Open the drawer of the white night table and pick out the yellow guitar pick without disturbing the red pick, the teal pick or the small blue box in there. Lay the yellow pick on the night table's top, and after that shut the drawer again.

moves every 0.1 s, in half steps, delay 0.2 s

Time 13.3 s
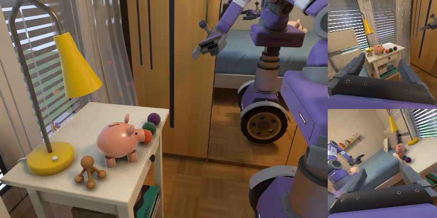C528 R540556471465507407416541535094e600491506 L559559325423507564562533571094e603481298

hold
R498502499
R497506496501500498500
R492514489503500495500
R487524482505500491500
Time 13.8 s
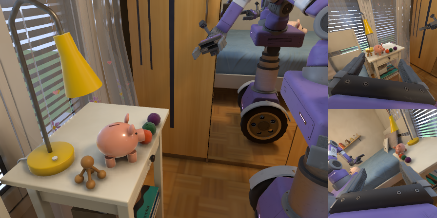C528 R540556471465507407416541535094e599491506 L559559325423507564562533571094e603481298

R482536474507500488500e488510498
R479546466509500482500e487514500
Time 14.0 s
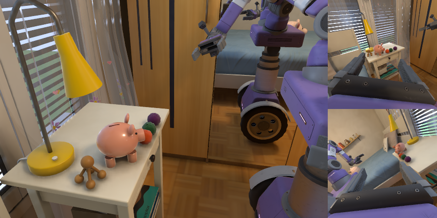C528 R538559469465510407417543536094e598492505 L559559325423507564562533571094e603481298

R478554461510500481500e481516497
R474560455513500480500e475516491
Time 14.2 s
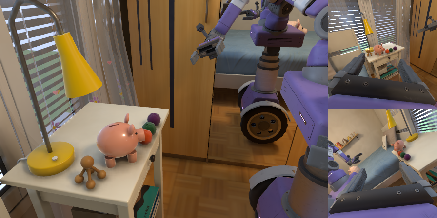C528 R537562467465513407419546537094e596494505 L559559325423507564562533571094e603481298

R471568448517502477500e473518490
R471574444519504474500e470520488
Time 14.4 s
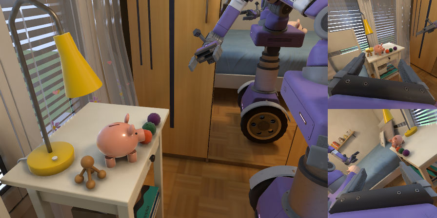C528 R534569462467520408422550538094e594496505 L559559325423507564562533571094e603481298

R471578439520504475500e467520485
R473580436522506476500e466526484
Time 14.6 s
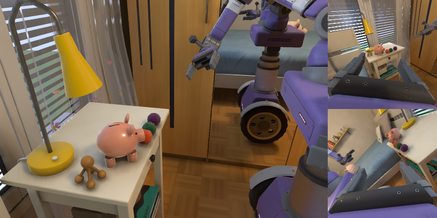C528 R531576456468528409427554542094e591498503 L559559325423507564562533571094e603481298

R474582434523508474500e465526481
R474580434525510475500e462528477
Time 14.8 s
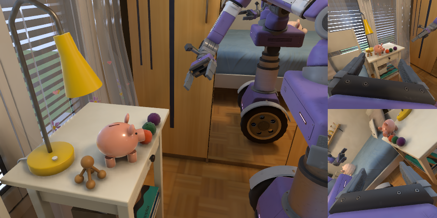C528 R528585449470538412433557548094e587501502 L559559325423507564562533571094e603481298

R474578434527512478500e463528476
R475574432528514481500e461528470
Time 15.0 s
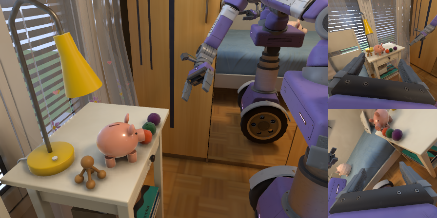C528 R526594442472548417441559555094e582504499 L559559325423507564562533571094e603481298

R477568433528518486500e462530468
R478562436527520487500e463532467
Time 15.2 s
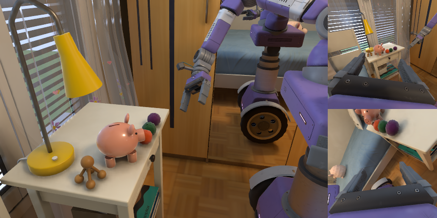C528 R522604433472561426450557565094e578508496 L559559325423507564562533571094e603481298

R479556437526522489500e464534465
R479546439526524494500
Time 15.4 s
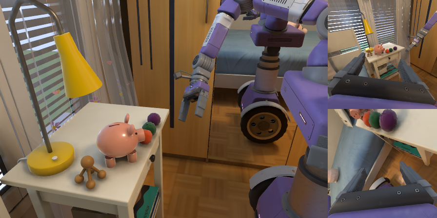C528 R520609427471567432455553572094e574511492 L559559325423507564562533571094e603481298

R481536442523526499500
R484526446521526502500e473534465
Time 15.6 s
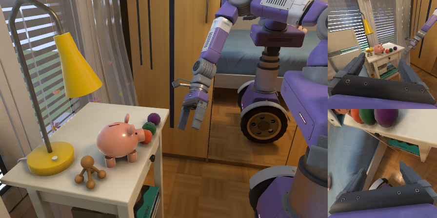C528 R518615420468574441463548580094e570515488 L559559325423507564562533571094e603481298

R484518449519528503500e473530458
R485510451517528507500e473530454
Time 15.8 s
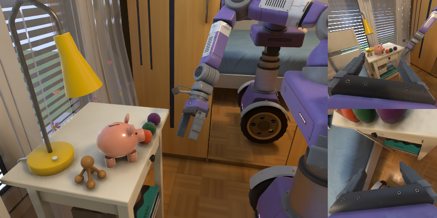C528 R516619414463579451471541587094e567519484 L559559325423507564562533571094e603481298

R488502455514530508500
R490494459510530510500
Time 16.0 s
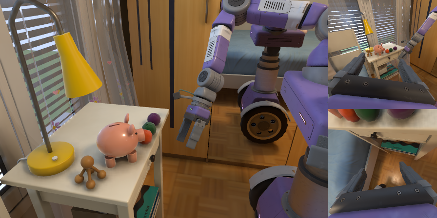C528 R515620408458581460480535592094e564522479 L559559325423507564562533571094e603481298

R493490462509528512500
R496486469508526511500
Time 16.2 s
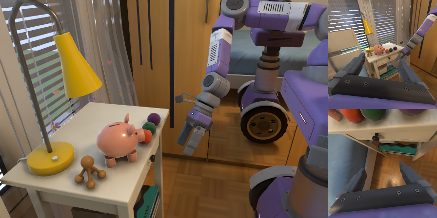C528 R514620404451582469489530595094e562525475 L559559325423507564562533571094e603481298

R498484470505524512500e487526468
R500482475503524511500e491528470
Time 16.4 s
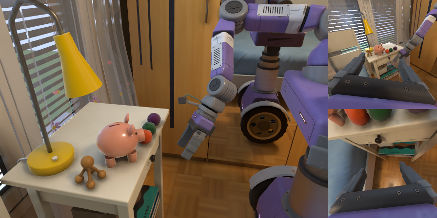C528 R513619400445580477498526596094e561527470 L559559325423507564562533571094e603481298

R502482479502522510500e492522468
R502480483501520512500e494518474
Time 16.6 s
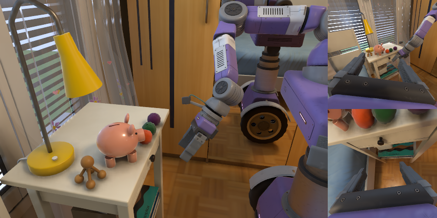C528 R513617397440578483505525597094e560530467 L559559325423507564562533571094e603481298

R503482486502516510500e495516479
R504486488501514507500
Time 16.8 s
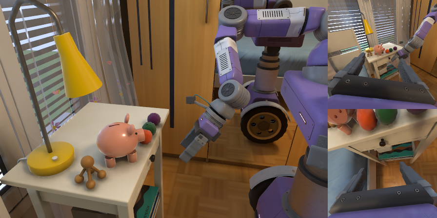C528 R513615394436576489512525596094e559532464 L559559325423507564562533571094e603481298

R503488490499510506500
R503492495500506504500
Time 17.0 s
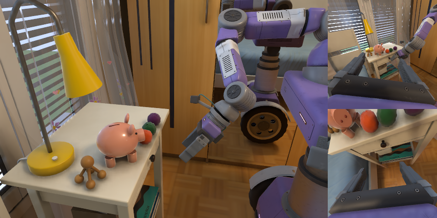C528 R514613393433574493517525595094e558533462 L559559325423507564562533571094e603481298

R501496498501504503500
hold
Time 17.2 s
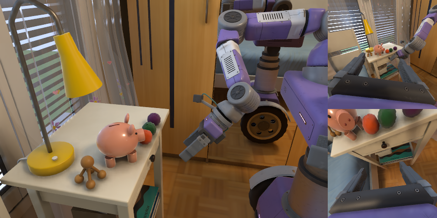C528 R514612392431572495520526594094e558534461 L559559325423507564562533571094e603481298

R500500500
hold
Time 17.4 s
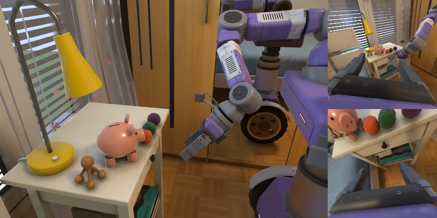C528 R514612392430572496521526594094e558534460 L559559325423507564562533571094e603481298

hold
R466524509500500500460
R432548516500500500460
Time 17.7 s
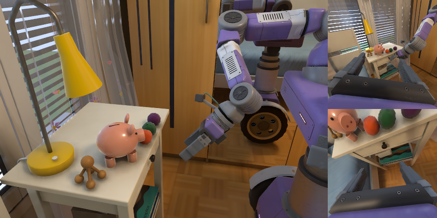C528 R514611392430572496521526594094e558534460 L559559325423507564562533571094e603481298

R421556521500500500460
R426550519
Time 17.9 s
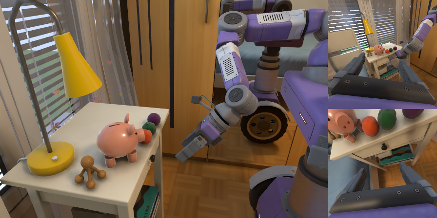C528 R507616394430572496521526594094e558537460 L559559325423507564562533571094e603481298

R436540518500500500460
R448530513500500500465
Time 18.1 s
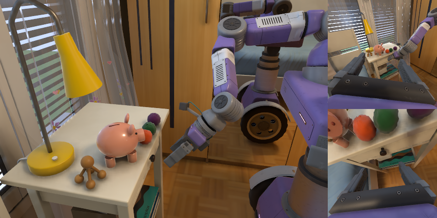C528 R499622396430572496521526594076e558540459 L559559325423507564562533571094e603481298

R456518510
R466508509
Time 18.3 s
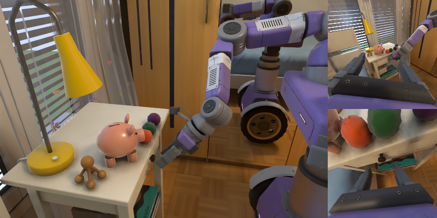C528 R493625397431572496521525594047e559543457 L559559325423507564562533571094e603481298

R479500505
hold
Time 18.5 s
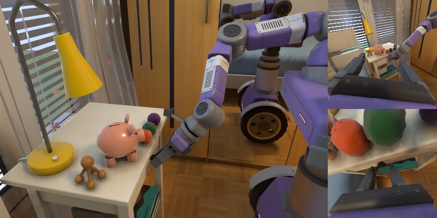C528 R489626398430572496521525594041e559543456 L559559325423507564562533571094e603481298

hold
R500500500500500500460
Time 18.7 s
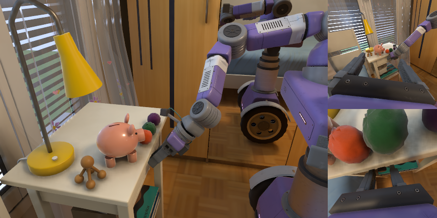C528 R488626398431572496521526594041e559543456 L559559325423507564562533571094e603481298

hold
hold
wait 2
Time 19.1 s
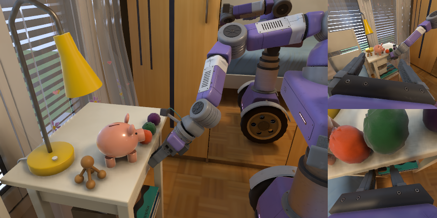C528 R488626398431572496521525594041e559543456 L559559325423507564562533571094e603481298

hold
hold
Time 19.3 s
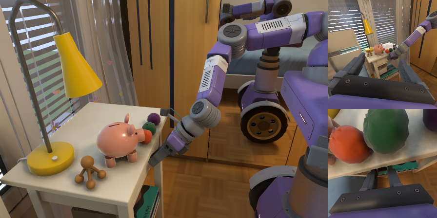C528 R488626398431572496521525594024e559543456 L559559325423507564562533571094e603481298

hold
R503500499
R516500495
R539500491
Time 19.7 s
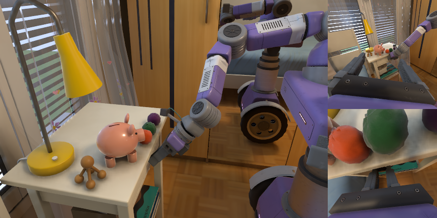C528 R488626398431572496521525594023e559543456 L559559325423507564562533571094e603481298

R576500482
R602500475
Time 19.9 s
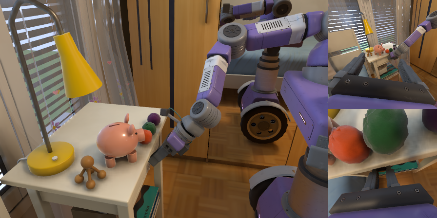C528 R489626398430571497521525594024e559543457 L558559325423507564562533571094e603481298

R610500473
R610500473
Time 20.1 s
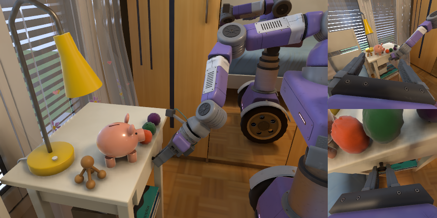C528 R497626396430571497521526594024e559544458 L558559325423507564562533571094e603481298

R612500474
R613500475
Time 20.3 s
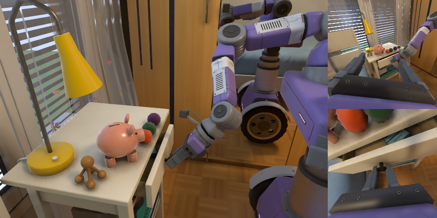C528 R508626394429571497521526594024e559545458 L558559325423507564562533571094e603481298

R609500475
R598500478
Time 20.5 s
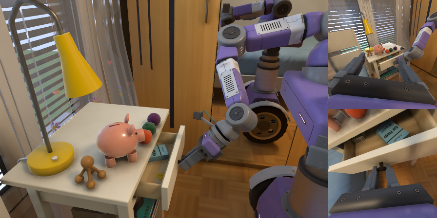C528 R518626391429571497521526594024e559546457 L558559325423507564562533571094e603481298

R580500482
R562500486
